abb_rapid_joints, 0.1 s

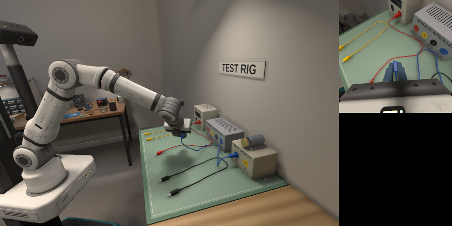R joints -6 34 86 45 57 -98, 674 201 92, 10 61 -79, 98 -17 -1, 11. Torso joints 362. Camera 760 -465 442, -19 92 -33, 98 17 -9
MoveAbsJ [-6.3,34.2,86.0,44.9,57.1,-97.9], vmax, fine, tool0;
g_MoveTo 11.3;
Set_torso [362.0];

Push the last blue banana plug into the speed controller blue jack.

MoveAbsJ [-7.0,32.6,89.4,46.3,43.1,-84.2], vmax, fine, tool0;
g_MoveTo 0.3;
